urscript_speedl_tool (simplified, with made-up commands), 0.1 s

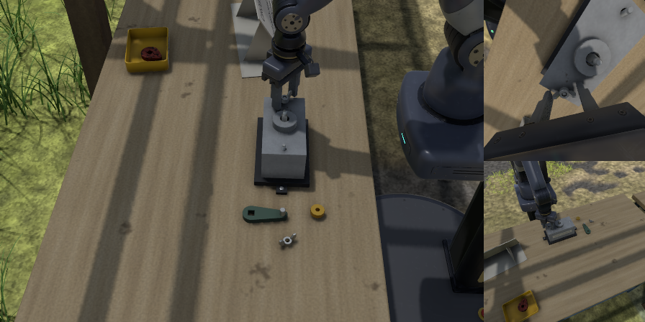R 86 853 942, -1 100 1, -67 0 -74, 47. Base. Camera 958, -1 75 66, 100 1 0

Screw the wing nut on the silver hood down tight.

speedl(in_tool([0.002, -0.005, 0.004, 0.01, -0.02, -2.26]), a=5)
rq_move(146)
set_base([0.000, 0.000, 0.00])
